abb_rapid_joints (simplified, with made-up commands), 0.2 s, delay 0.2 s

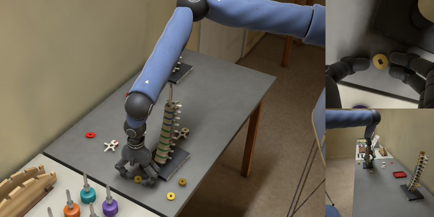R joints 98 8 -121 86 -61 10 -1, 800 61 8, 0 0 -100, -98 19 0, 35, tips 0 -29 158, 15 28 160, -15 28 160. Torso joints 617. Base. Camera 597 1093 1183, 8 -78 -62, -99 -11 0
MoveAbsJ [98.3,8.1,-120.8,85.7,-61.0,9.9,-1.0], v10, fine, tool0;
g_MoveTo 35.2;
Set_thumb [0.0,-29.5,158.2];
Set_index [15.2,28.1,159.7];
Set_middle [-15.2,28.3,159.8];
Set_torso [616.9];
Set_base [0.0,0.0,0.0];

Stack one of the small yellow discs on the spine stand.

MoveAbsJ [97.8,8.1,-121.0,85.5,-60.7,9.4,-1.1], v10, fine, tool0;
g_MoveTo 34.9;
Set_thumb [0.0,-27.5,158.7];
Set_index [15.2,26.4,160.1];
Set_middle [-15.2,26.7,160.0];
